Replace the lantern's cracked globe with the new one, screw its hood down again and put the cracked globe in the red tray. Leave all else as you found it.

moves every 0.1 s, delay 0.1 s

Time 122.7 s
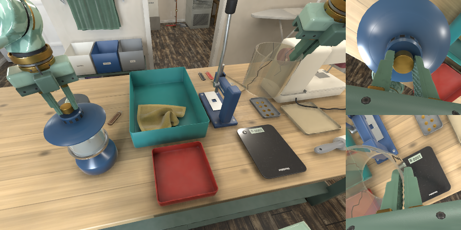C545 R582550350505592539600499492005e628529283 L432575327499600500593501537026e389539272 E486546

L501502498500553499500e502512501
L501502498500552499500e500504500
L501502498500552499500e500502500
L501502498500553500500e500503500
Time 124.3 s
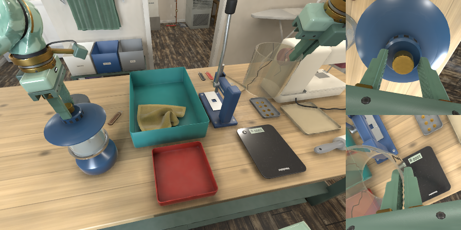C545 R582550350505592539600498492005e628530283 L432576327500600499529499404046e391546273 E486546

L500499499
R495501497500498500500 L500493499
R486506493500495500500 L500483499
R476512489500491500500 L494475496500497500500
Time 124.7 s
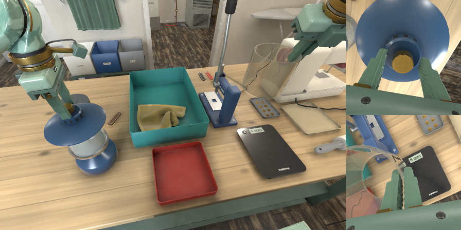C545 R578552349503592540600498497005e627530283 L432571326500600499529499404046e391543273 E486546

R466517484500486501500 L484472490500493500500
R458520481500483501500 L472481482500489500500
R455522479500483500500 L462499476500485500500
R454523479499482500500 L456511473500482500500
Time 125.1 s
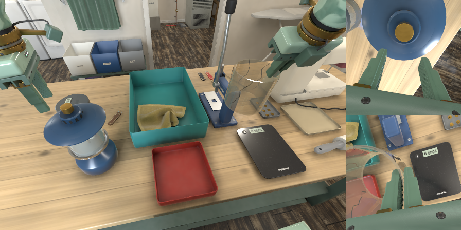C545 R560561341494592539598498521005e626531287 L419566318500600500547500412046e382537265 E486546

R454523480499482501500 L455515473500482500500
R455522480500482501500 L456515473499482500500
R456522479500482501500 L456515473499482500500
R455523479499482500500e481502523 L455514473500482500500
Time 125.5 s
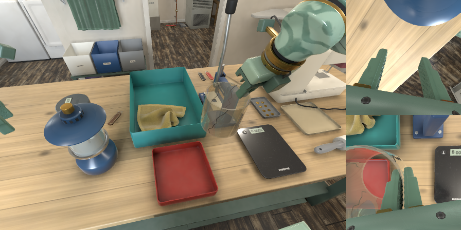C545 R540572333483592536589498546005e620533295 L399573307500600500569500428046e371540247 E486546

R454523479499482500500 L456514473500482500500
R456522480499482501500 L457514474500483500500
R460521481499484501500 L460514475500484501500
R467517484500487501500 L467510479499486501500
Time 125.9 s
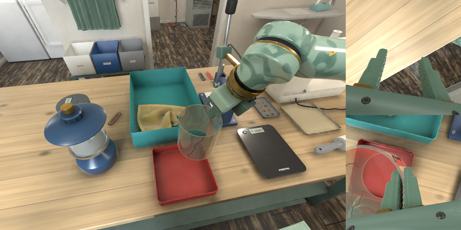C545 R524581325476592530576498565005e610536305 L383579297500600500584500446046e366543229 E486546

R476511488500490501500 L477507486499490500500
R487506493499494500500 L487504492500495500500
hold
hold
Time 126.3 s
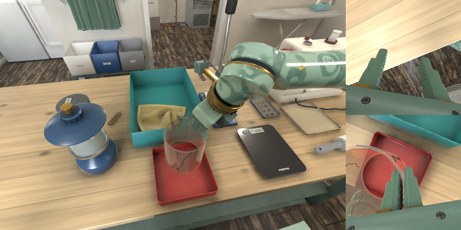C545 R517584322474592528569498572005e604538309 L376581293500600500589500454046e365543224 E486546

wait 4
L500500500
hold
hold
hold
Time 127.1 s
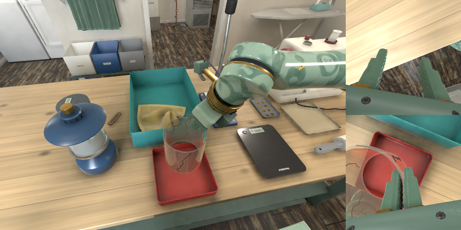C545 R517584322474592528570498572005e604538309 L376581293500600499589500454046e365543224 E486546

R498508501
R496518502
R496527503
R498534502
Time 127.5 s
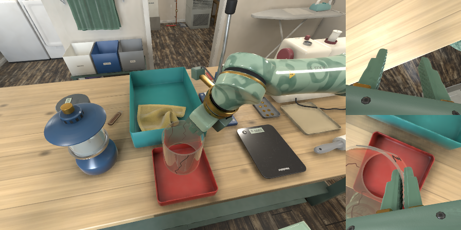C545 R516592323474592528570498572005e603542310 L376581293500600499589500454046e365543224 E486546

R499537501
R500537499
R500533499
R500526499
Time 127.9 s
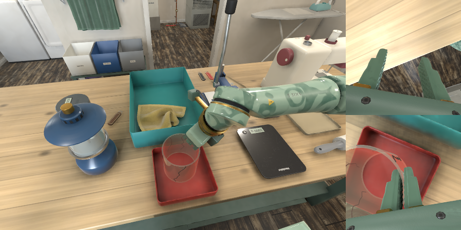C545 R515608324474592528569498572005e602551310 L376581293500600499589500454046e365543224 E486546

R500517499
R500510498
R501507499
R501505499
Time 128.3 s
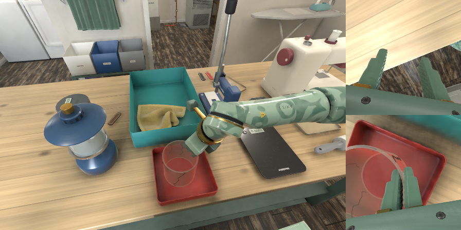C545 R516614323474592528569498572005e602554309 L376581293500600499589500454046e365543224 E486546

R500502500
hold
hold
hold
R500500500501500500525
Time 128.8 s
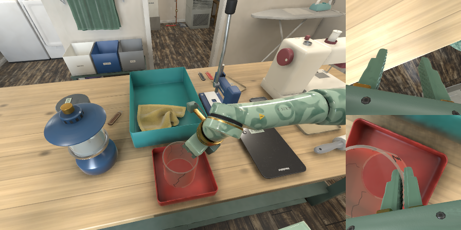C545 R515615323473592527569499572005e602554309 L376581293500600499589500454046e365543224 E486546

hold
hold
hold
R501494499
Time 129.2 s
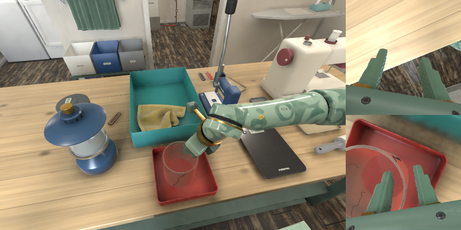C545 R515615323473592528569498572030e602555309 L376581293500600499589500454046e365543224 E486546

R501484499e501488502
R500471500
R500459499
R500454499
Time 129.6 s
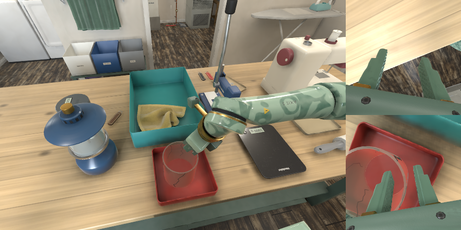C545 R516606323473592528569498572030e603547310 L376581293500600499589500454046e365543224 E486546

R500454499
R500461500
R500473500
R500485500
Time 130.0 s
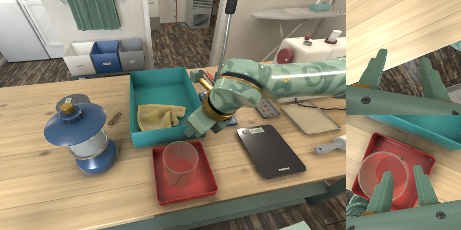C545 R515588323473592528569498572030e603539310 L376581293500600499589500454046e365543224 E486546

R500494500
hold
hold
hold
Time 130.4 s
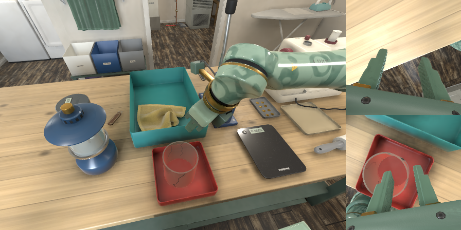C545 R515585323473592528569498572030e603538310 L376581293500600499589500454046e365543224 E486546

hold
hold
hold
hold
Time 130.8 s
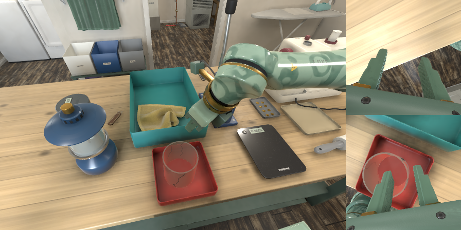C545 R515585323473592528569498572030e603538310 L376581293500600499589500454046e365543224 E486546

hold
hold
hold
hold
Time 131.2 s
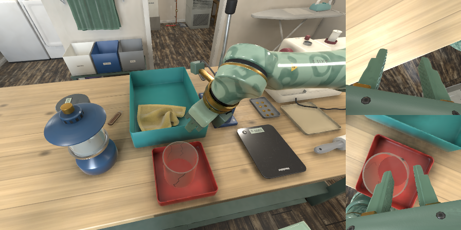C545 R515585323473592528569498572030e603538310 L376581293500600499589500454046e365543224 E486546

done
